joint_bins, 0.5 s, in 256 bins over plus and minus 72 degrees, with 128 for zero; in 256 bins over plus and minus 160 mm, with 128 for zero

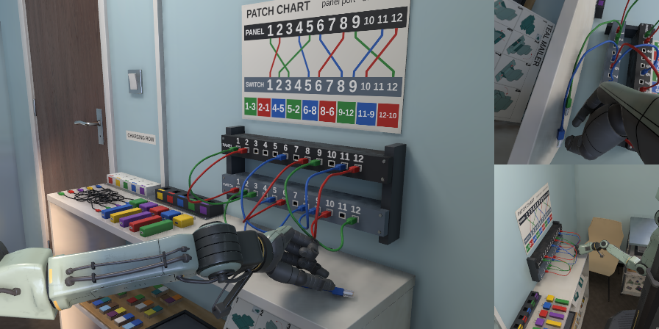R joints -40 3 94 50 -40 -122, 487 470 40, 75 47 -46, -49 87 8, 9, tips 20 36 149, 21 76 151, 8 53 89, -13 48 80. Torso joints 644. Base. Camera 698 -254 411, -45 87 -20, 89 45 0

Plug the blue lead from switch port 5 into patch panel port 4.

116 127 128 86 149 174 27 128 126 128 128 129 128 128 128 128 128 128 128 128 128 128 128
